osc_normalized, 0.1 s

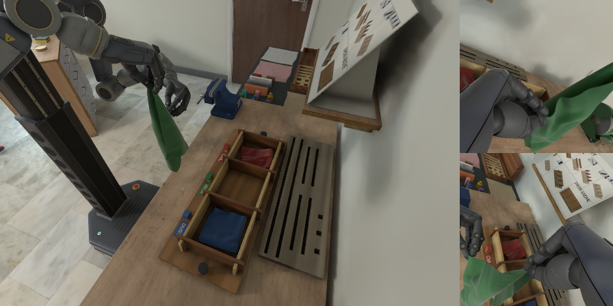R 502 -42 425, 11 14 -98, 61 77 18, 0, tips 13 44 124, 23 47 125, 4 52 127, -12 47 121, -28 49 109. L 465 60 274, 13 -95 -29, -99 -12 -6, 0, tips 15 -41 125, 23 -51 126, 5 -50 126, -13 -47 121, -28 -49 109. Base. Camera 851 -439 720, -23 64 -74, 94 35 1

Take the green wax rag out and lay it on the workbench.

[0.010, 0.013, 0.014, 0.010, 0.001, 0.031, 0.99, 0.000, 0.000, 0.000, 0.000, 0.000, 0.000, 0.000, 0.000, 0.000, 0.000, 0.000, 0.000, 0.000, 0.000, 0.000, -0.013, 0.018, 0.009, 0.055, 0.000, -0.003, 1.00, 0.000, 0.000, 0.000, 0.000, 0.000, 0.000, 0.000, 0.000, 0.000, 0.000, 0.000, 0.000, 0.000, 0.000, 0.000, 0.000, 0.000, 0.000]
